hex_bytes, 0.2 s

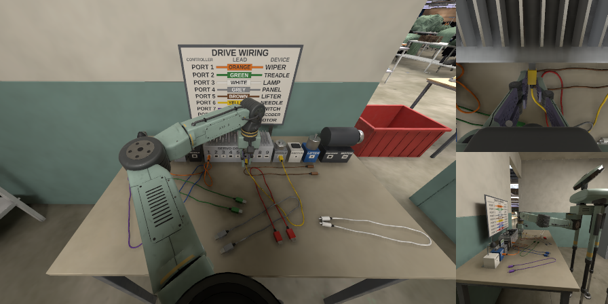R 81 488 521, 0 100 3, 100 0 -1, 15. Base. Head 0 40. Camera 543, 0 64 77, 100 0 0

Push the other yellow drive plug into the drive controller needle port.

8148008028008007F2FFF800800800800800
